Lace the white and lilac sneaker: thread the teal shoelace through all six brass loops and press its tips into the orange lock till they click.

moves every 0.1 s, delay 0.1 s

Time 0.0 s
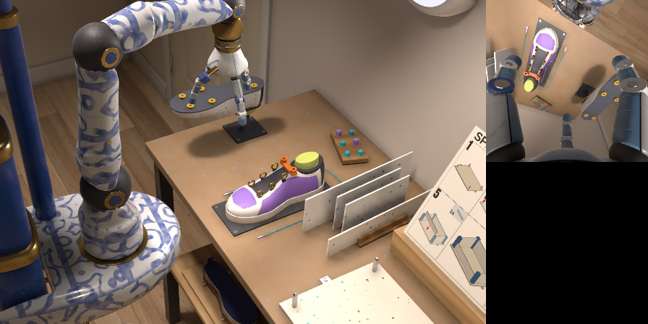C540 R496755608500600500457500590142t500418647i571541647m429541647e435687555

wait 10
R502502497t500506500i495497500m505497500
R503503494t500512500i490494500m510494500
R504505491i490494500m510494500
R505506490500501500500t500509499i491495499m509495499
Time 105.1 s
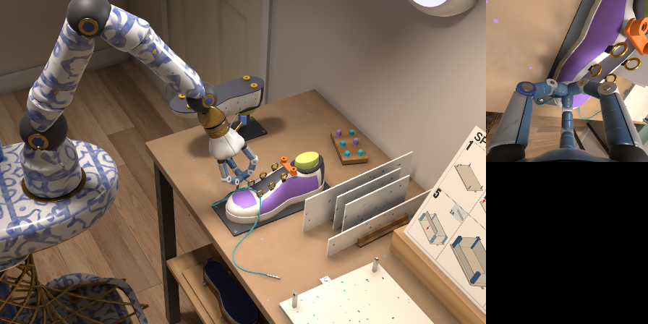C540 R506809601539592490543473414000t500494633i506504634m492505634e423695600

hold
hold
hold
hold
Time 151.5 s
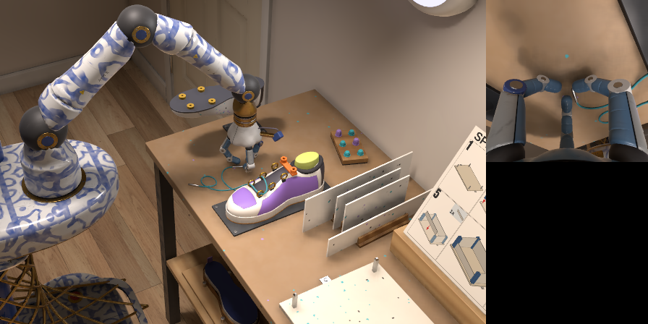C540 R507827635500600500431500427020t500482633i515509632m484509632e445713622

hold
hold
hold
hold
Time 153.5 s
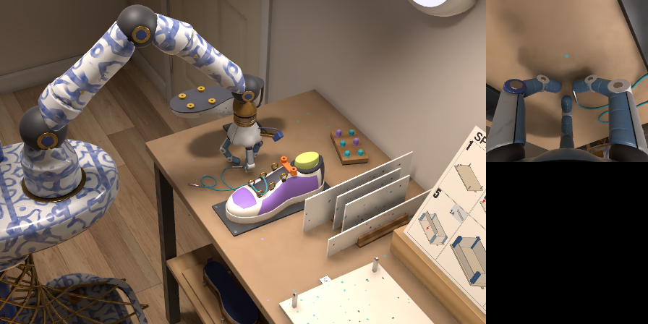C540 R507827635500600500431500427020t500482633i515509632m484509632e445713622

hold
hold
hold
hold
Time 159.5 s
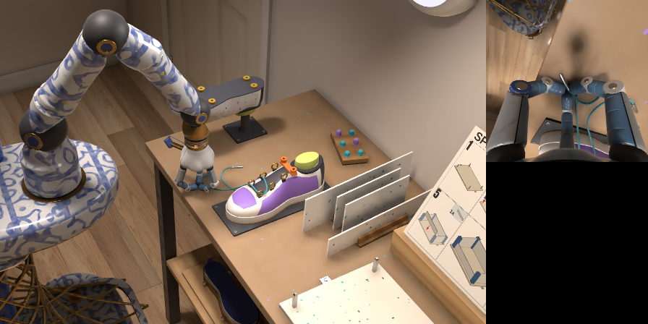C540 R477829613500600500589499546006t500489632i510506632m491505632e433700592

Rt500498500m505497500
hold
Rt500501500i499500500m501500500
Rt500504498i495498497m503498497
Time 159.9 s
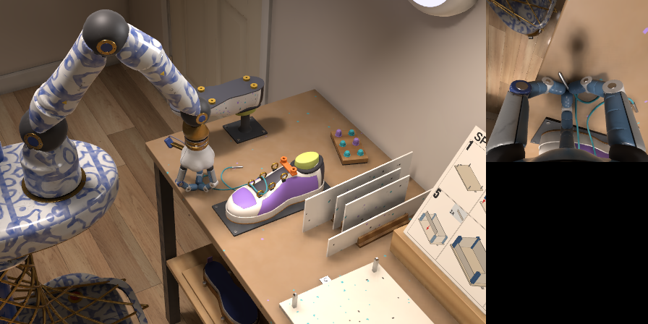C540 R477828613501600500589499545004t500488632i511505632m494503633e432700592

hold
R499494500
R499480500
R500468500i495497497m504498497
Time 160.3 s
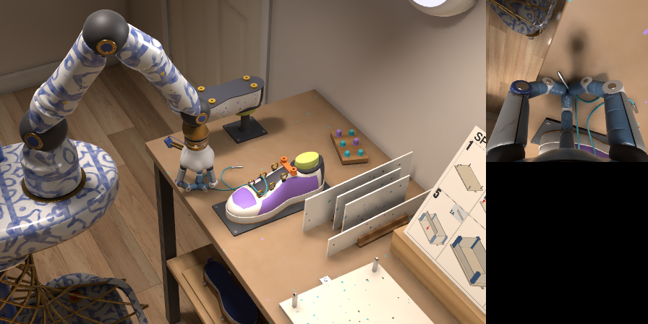C540 R477828613500600500589500546002t500490632i510505632m495503632e432700592

R500464500t500504498i494497497
R500472500i493496496m505497496
R500486500t500505497m506497495
Ri492495495m507496495
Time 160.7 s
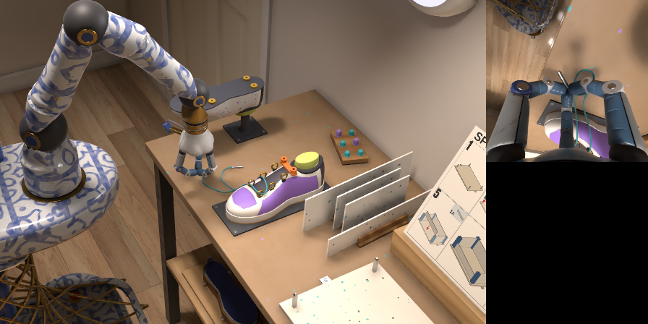C540 R477815613501600500589499546002t500490632i510505632m495503632e422695593

Rt500506496
Rt500503498i494497497m504498497
Rt500504498
hold
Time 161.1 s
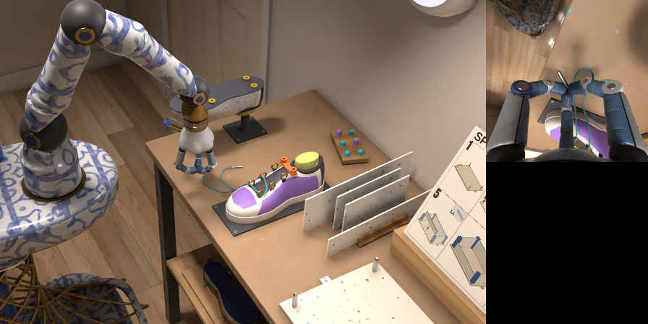C540 R477814613500600500589500546002t500490632i510505632m495503632e422694593

hold
hold
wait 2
R504495500500511500500
R508490500500522500500
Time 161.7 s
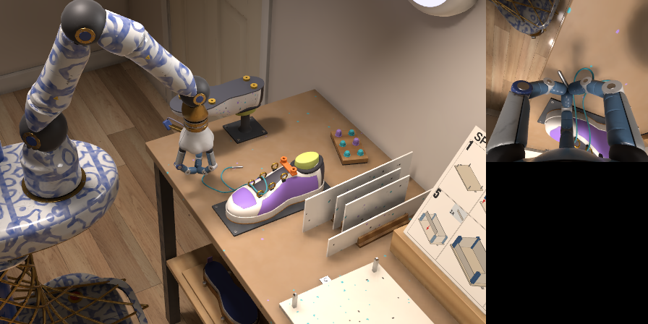C540 R477814613500600500589500546002t500490632i510505633m495503632e422694593

R511486501500532500500t500504497i493496496m505497496
R513484500500538500500t500505497i492495495m507496495
R514482501500542500500t500506496i491495494m508496494
R515481501500544500500t500507495i490494493m509495493
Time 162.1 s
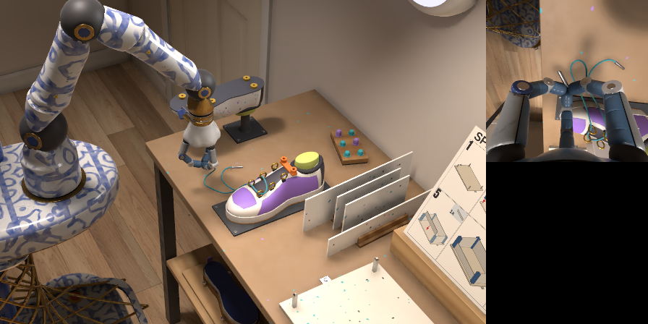C540 R481809613500600500600500505002t500490632i509505633m495503632e421694595

R515481501500545500500t500508495i489494492m510495492
R515482500501545500500t500509494i487493491m511494491
R515483499501545499500e502501501
R516485497502545499500
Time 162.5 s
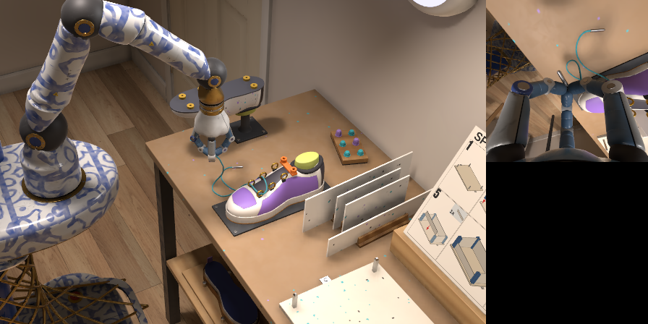C540 R487801613500600500582500443001t500491633i510505633m495503632e421694598

R517489494503544499500
R518492492505543499500
R518496490507543499500
R518498488509543499500
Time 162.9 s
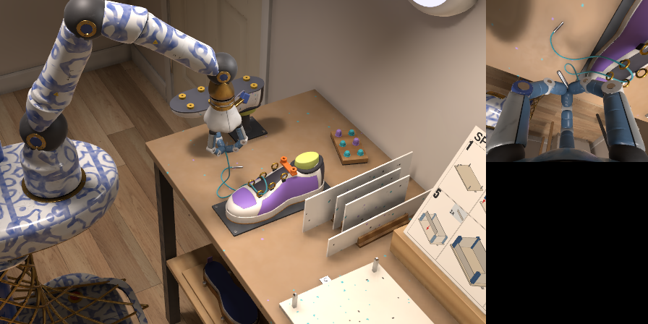C540 R495796611502600504532503405001t500491633i510505633m495503632e423694598

R519499487509543500500
R519499486510543501500
R519500486511542502500
R519499486511542503500
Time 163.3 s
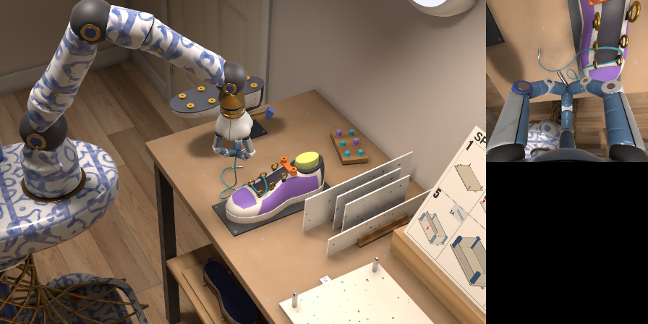C540 R503796607506599514470516406001t500491633i510505633m496503632e426696597

R518500487512542504500
R517501488513541505500
R515503489514539506500e509507489
R512505491515538507500
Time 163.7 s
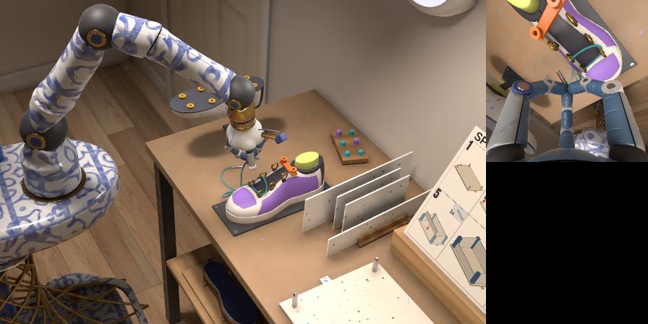C540 R511796602512596526421525444001t500491633i510505633m496503632e431699594

R508508493517536507500
R506510495518533506500
R504513497516527505500
R504513498512520505500
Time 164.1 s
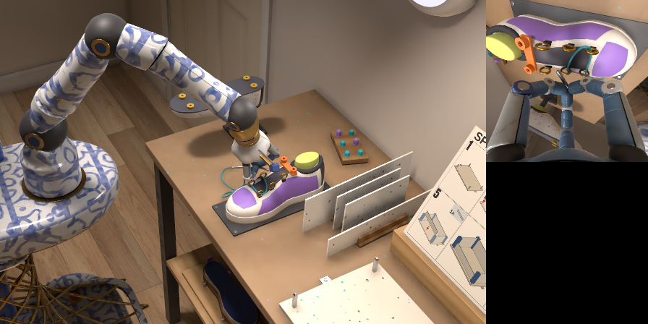C540 R515799599518590539402521497001t500491633i510505633m496503632e434702590

R503512500508511503500
R502510500504506501500t500507496i490495494m507495494
R501505500t500504497i493497496m505497496
hold
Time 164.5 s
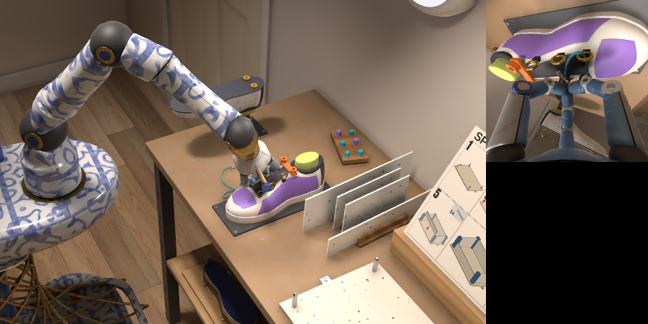C540 R517803599523586546403515519001t500491633i510505633m496503632e437704587

hold
Rt500505497
hold
hold
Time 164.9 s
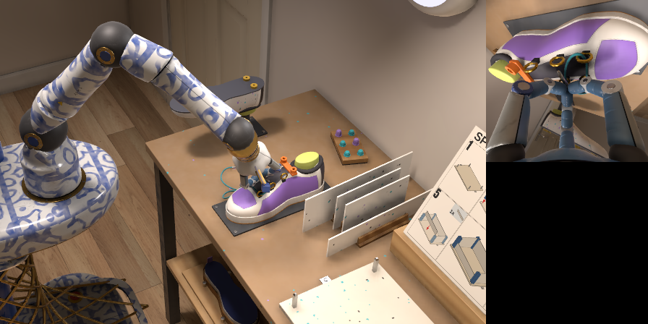C540 R517804599523586546403515520001t500491633i510505633m496503633e437704587

hold
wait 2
R502501500502505503500
R504502500504510505500
R505503500505512506500
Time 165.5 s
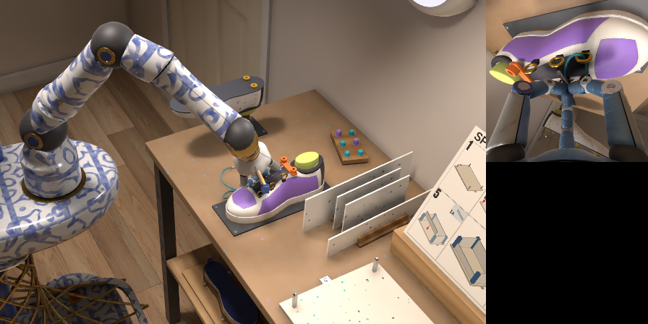C540 R517804599523585547404512524001t500491633i510505633m496503633e437704587

R505503499505511505500
R504502499502508502500
R503501498499504500500
R502500498497503499500
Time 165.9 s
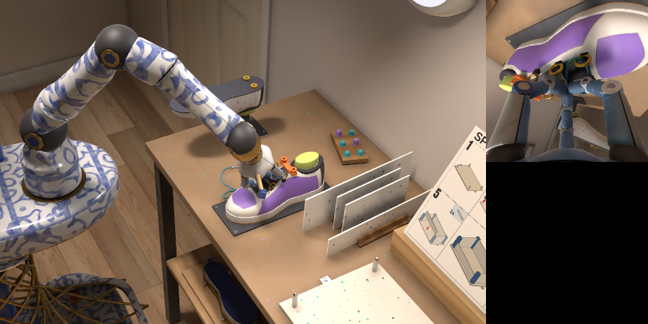C540 R519805599525585547408506538001t500491633i510505633m496503633e439706587

R503501498496503499500
R503501499496504498500
R503501499496504498500
R502500499497503499500
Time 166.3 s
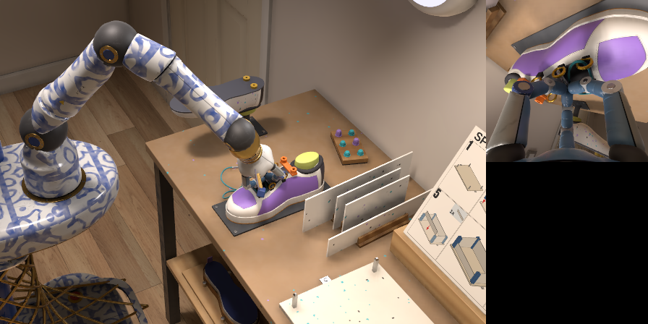C540 R520806598529586542410510542001t500491633i510505633m496503633e438705589

hold
hold
hold
R502500499495502497500
R503501498490503494500
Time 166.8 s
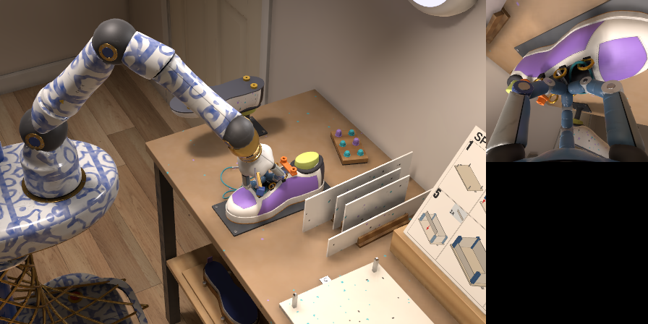C540 R521806598530587539410511543001t500491633i510505633m496503633e438704590

R504501498486505492500i492496495
R505501497484506491500
R506501498484506491500
R505500498486504492500t500506496i491495494m507496494e495495522
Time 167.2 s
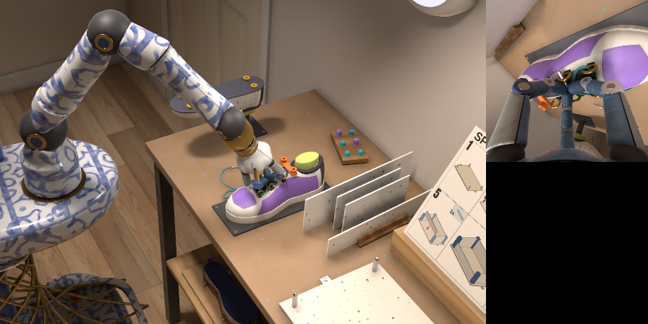C540 R523807596541589522415528545001t500491633i510505633m496503633e434701595

R503500499492503495500t500507495i490494493m508495493e498498517
Rt500507495i489493492m509495492
Rt500508494i488492491m510494491
Rt500509493i487492490m512493490
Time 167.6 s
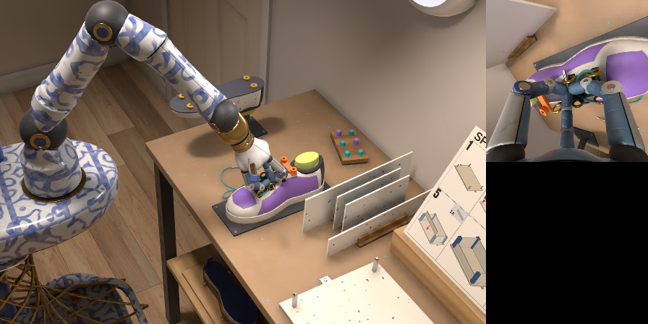C540 R524807596548587509420540545001t500491633i509506633m495503632e432700601

Rm511494490
Rt500505495i491494492m507496493
Rt500499498i497498497m499501498
Rt500495500i502501499m493504500
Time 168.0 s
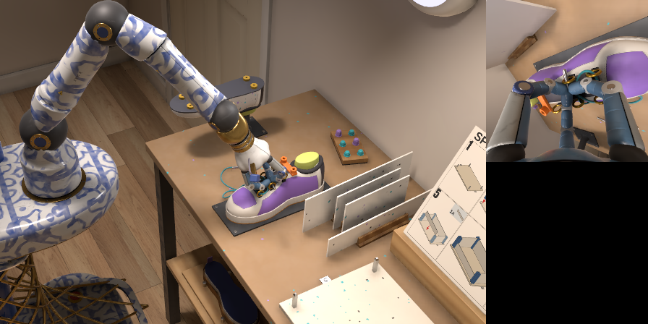C540 R524807595548587509420540545000t500491633i509506633m495502632e432700601

Rt500495500i503501500m492505500
R500499500i504501500m492505501
Ri502500501m493504502
Ri501500500
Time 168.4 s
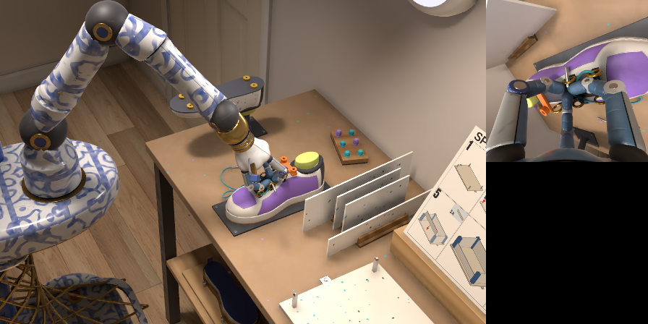C540 R524807595549587509420540545010t500487632i511507632m489507631e432700601

Rm497501501
R499497499499499501500
R498493499499497501500
R498490499497493503500m502499500e497498508
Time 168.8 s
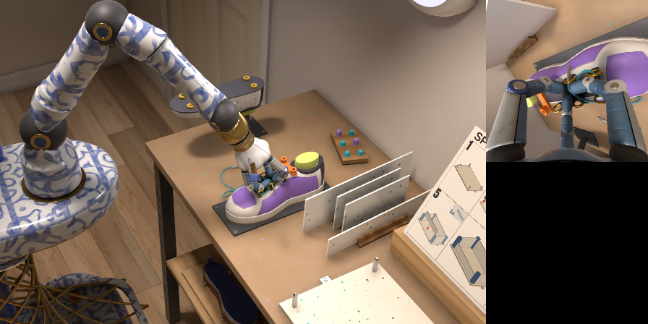C540 R524806595548587509420540544014t500486632i512507632m485509633e432700602

R498489498494487505500m503498499e500500509
R499489497491480507500
R500490495490474510500m502499500
R500492495490469511500
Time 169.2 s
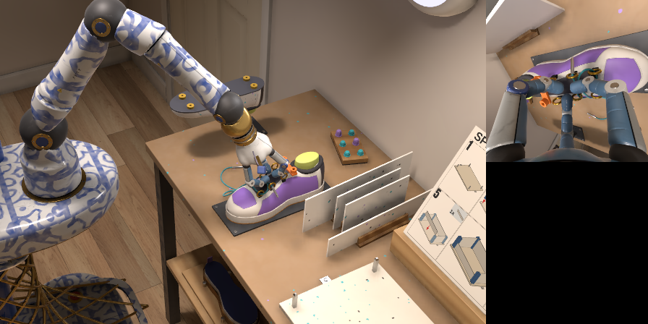C540 R523802595541591510411538525013t500486632i512507632m487507632e432699604

R500493496490467511500
R500493496492467511500
R501493496494468511500
R501494496496472509500
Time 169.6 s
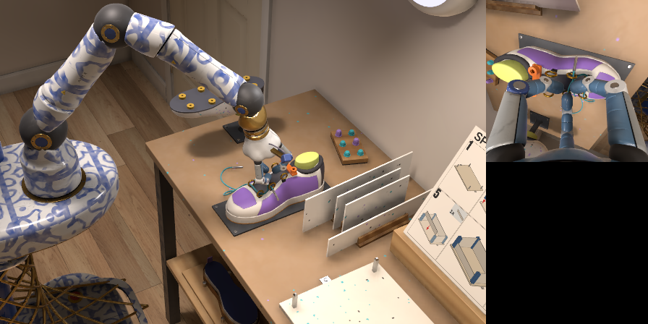C540 R523799593522597511405524477012t500486632i512507632m488507633e437703603

R500495496498478507500
R500497498499487504500
hold
hold
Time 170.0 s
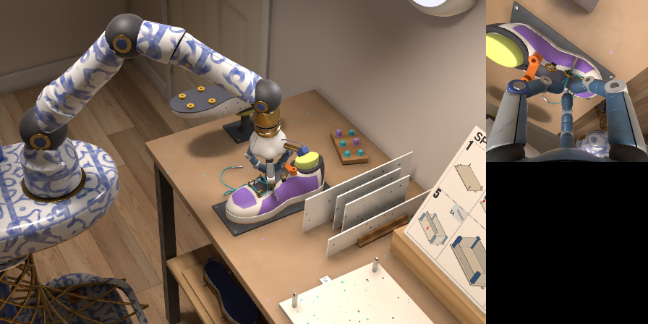C540 R523797591508599512416513447012t500486632i512507632m488507633e443707601

hold
hold
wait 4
R501501498505492501500
R503503495509483501500
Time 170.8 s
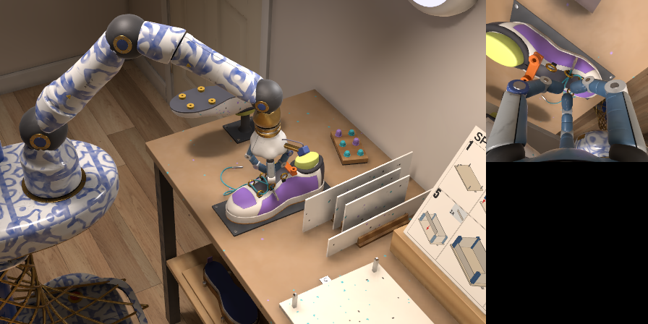C540 R523797591508599512416513447012t500486632i512507632m488507633e443707601

R505505491514476500500
R506506490517471499500
R507507489520469497500
R507508489521469495500
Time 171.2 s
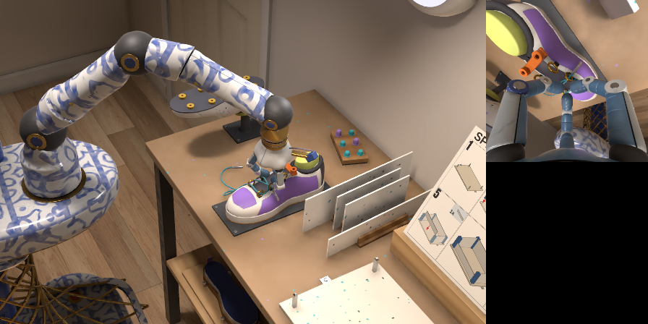C540 R524799589500595530436523426012t500486632i512507632m488507633e449714590

R506509490521472493500
R505511491519476492500
R504514494515482493500
R502518497511488495500
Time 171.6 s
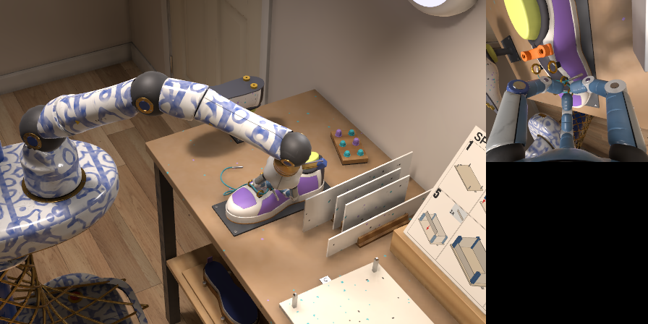C540 R527802586490584554472549418012t500486632i512507632m488507633e457731576

R501520500506494497500
R500520502
R500517503
R500515503
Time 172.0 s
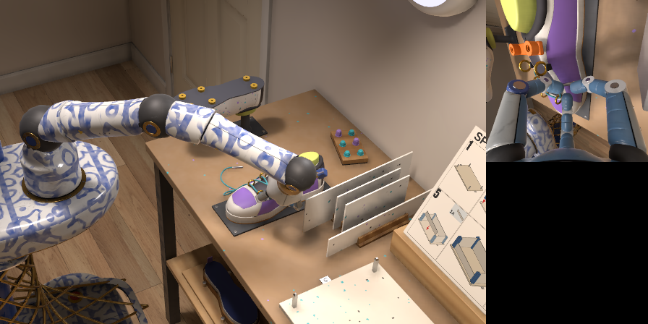C540 R527809586487578561484559421012t500486632i512507632m488507633e460740572

R500511503
R501507503
R501504503
hold
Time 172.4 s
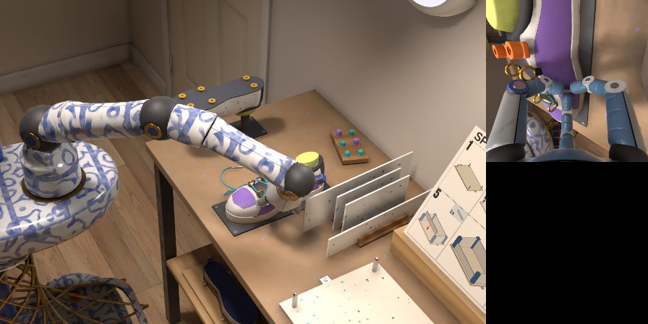C540 R527814587487578561484559421011t500487631i512507632m489507632e461741572

Rt500499502m499500501
Rm498500501
Rt500498503m498500502
hold
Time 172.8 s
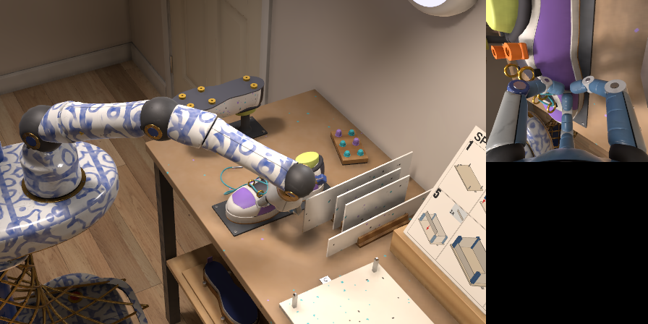C540 R528814587487578561484559421011t500487631i512507632m489507632e461742572

hold
Rt500500502i498499500m501499501
Rt500503502i496498500m503498501
Rt500503501
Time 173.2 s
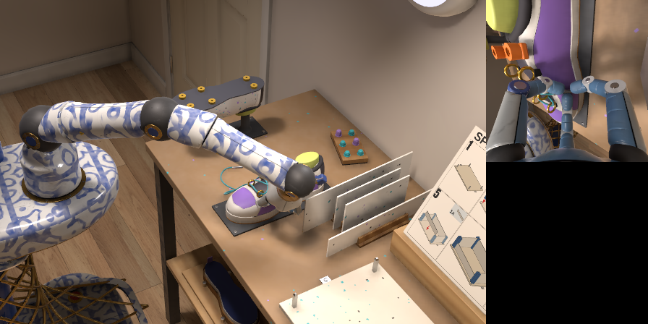C540 R528814587488578561484559421010t500488631i512507632m489507632e461742572

Rt500503501i496498500m503497501
Rt500500499i498499498m502498499
Rt500502498i494497495m505496496
Rt500505496i491495492m508495493
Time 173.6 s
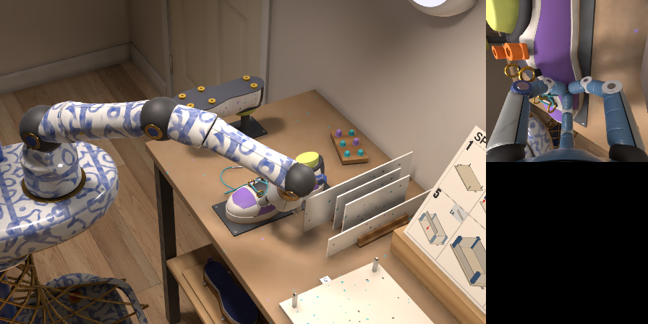C540 R528814587488578561484559421006t500490632i510505634m491506633e461742573

Ri491496493
Rt500505497
Ri496499499m507493494
hold
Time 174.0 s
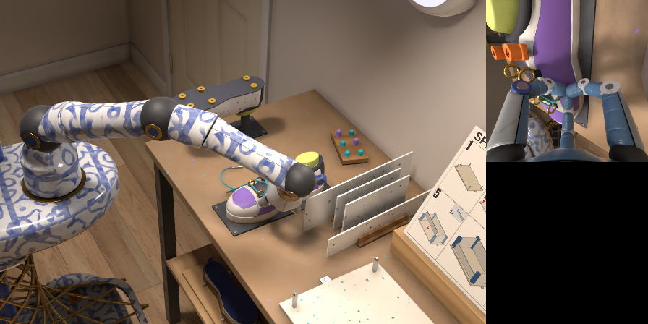C540 R528814587487578561484559421002t500491630i506503629m492507631e461742573

hold
R500499500493501498500
R500495499486501495500t500504498i497499500
R500490498480503493500
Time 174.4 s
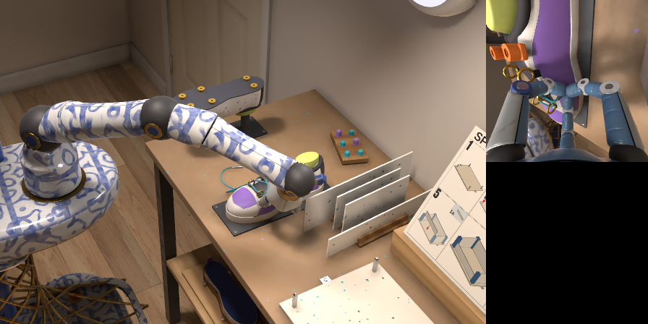C540 R528814587488580559484557419001t500491631i506503629m492506632e461739574

R499486495476505493500i498500500m507492493
R496483494475510496500t500505497
R492480492475516500500
R488478491476523505500t500505496
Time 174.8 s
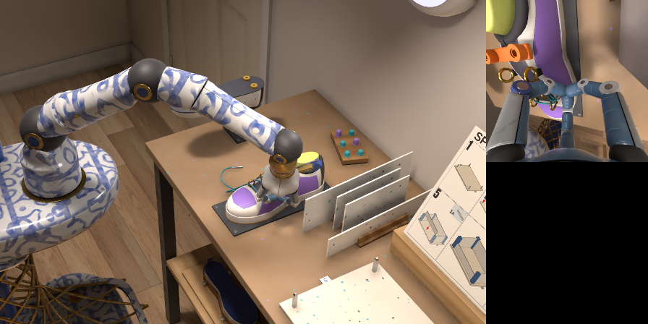C540 R527810584500595532481531407001t500491631i506503630m492506632e454722585

R485476490477529507500
R483474487479533507500
R482473483479534505500i498501500m507491492
R482472474480532503500e491490519
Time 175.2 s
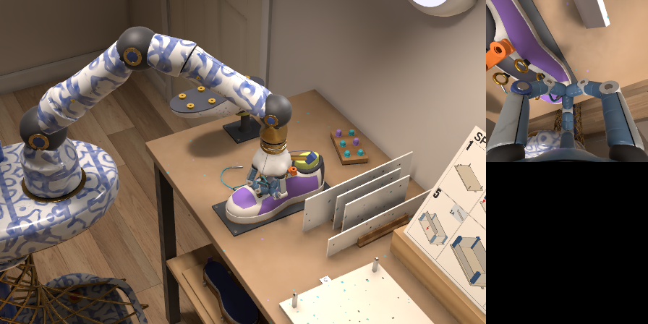C540 R522801579499600501445500417001t500491631i506503630m492506632e448712599

R483470466481529502500t500506496i499501501
R484468456482527500500
R485466450482525499500
R485467449484521498500
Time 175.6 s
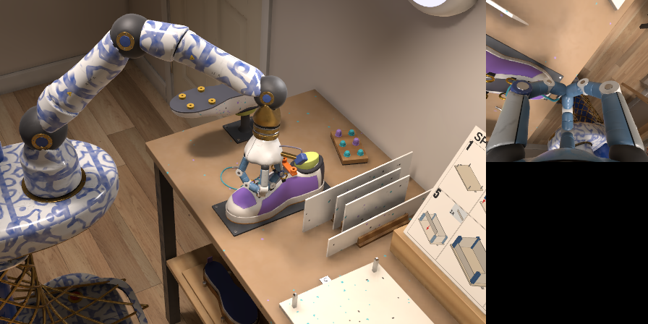C540 R515789564492597476416481450001t500491631i506503630m492506632e444709604

R486470451486518497500t500506495i500501502m507490492
R488474458489513498500
R490478466493509499500
R492484475496505499500
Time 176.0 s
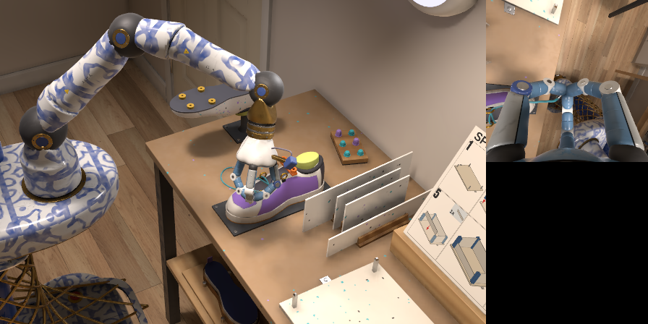C540 R509776544488591461405478477001t500490631i506503630m492505632e444708603

R494489482t500505496i501501502m506492493
R497494491t500504497m504493495
Rm505493494
Rt500505496i501501501
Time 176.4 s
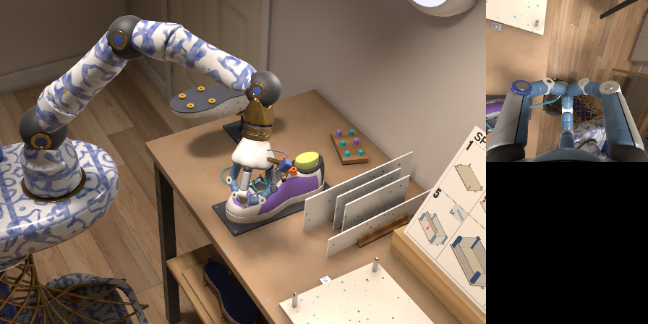C540 R507771536487590459404478482002t500490632i506503631m492505632e443708600

hold
hold
hold
hold
